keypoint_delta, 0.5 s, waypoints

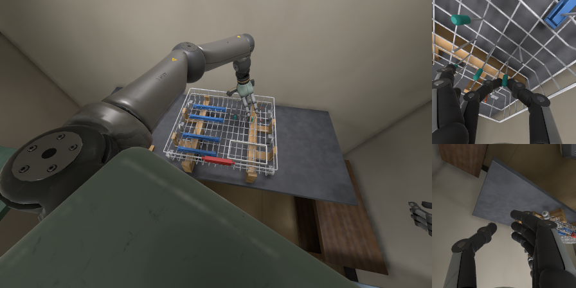R 614 465 61, -13 77 63, -91 16 -38, 25, tips 0 -22 145, 23 20 147, 0 21 146, -23 20 147. L 166 572 623, 23 97 -2, -31 9 95, 5, tips 0 13 145, 23 -87 140, 0 -9 146, -23 -87 140. Base. Camera 731, 0 85 53, 100 0 0

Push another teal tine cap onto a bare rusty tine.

R500500500t500500500i500501500m500500500r500500500 L500502500501500495498501504t500496498i500501500m500506498r500500501 B500500500
